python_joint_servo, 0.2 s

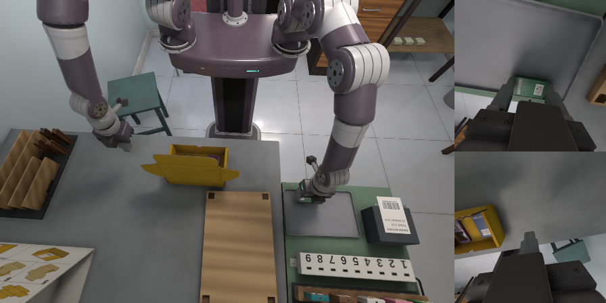R joints 24 28 32 98 -1 22 -23, 394 -337 154, 0 -1 -100, -1 -100 1, 0. L joints 14 62 23 73 0 22 -12, 487 296 19, 1 0 -100, 3 -100 0, 63. Torso joints 781. Base. Camera 713 34 799, -45 -4 -89, -7 100 -1
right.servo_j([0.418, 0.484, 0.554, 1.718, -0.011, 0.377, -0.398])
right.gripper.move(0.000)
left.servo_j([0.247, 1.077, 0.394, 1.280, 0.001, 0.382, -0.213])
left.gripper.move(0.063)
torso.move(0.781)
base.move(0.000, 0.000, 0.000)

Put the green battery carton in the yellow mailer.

left.servo_j([0.245, 1.064, 0.394, 1.288, 0.002, 0.386, -0.213])
left.gripper.move(0.054)
